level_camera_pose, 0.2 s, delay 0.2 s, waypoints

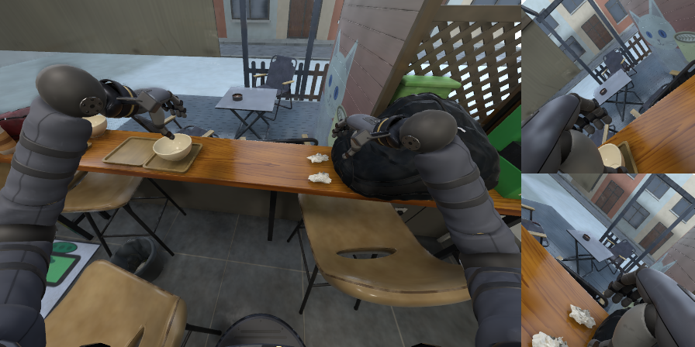R 242 306 430, -8 93 36, -18 -37 91, 60, tips 15 9 124, 21 84 126, 4 84 125, -12 85 122, -27 87 109. L -233 243 437, 8 93 36, -20 37 -91, 60, tips 15 -9 124, 21 -85 125, 4 -84 125, -12 -85 122, -28 -87 109. Base. Head 0 45. Camera 1495, 0 71 71, 100 0 0
R560576358492593536482463591060t500500500i500500500m500500500r500500500l500500500 L442561359508593536480537409060t500500500i500500500m500500500r500500500l500500500 B500500500 E500500

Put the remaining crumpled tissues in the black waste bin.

R560576357493593536483463591060t500499500i501500500m500501500 L442561359508593537479537410060 B500500436
